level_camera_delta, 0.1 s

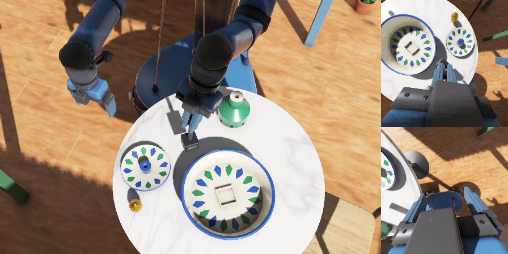R -258 983 567, 0 100 0, -92 0 39, 94. L 9 871 449, -22 94 -28, -80 -1 60, 11. Camera 1067, 1 89 45, 100 -1 0

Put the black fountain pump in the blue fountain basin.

R500500500 L531493460499502499489
